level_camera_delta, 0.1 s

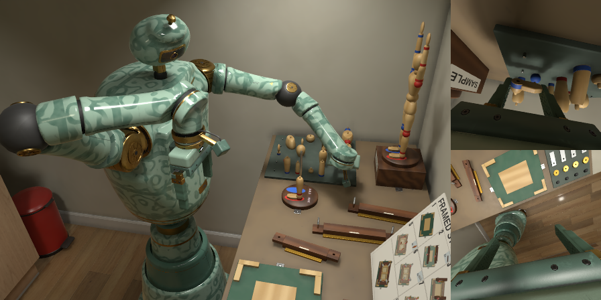R -105 546 701, 0 100 0, -39 0 -92, 110. L 392 896 1249, 24 64 73, -95 0 31, 54. Base. Camera 953, -4 54 84, 100 7 0

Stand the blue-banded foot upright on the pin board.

R500500501500500500500 L496509496503493499490 B500500500
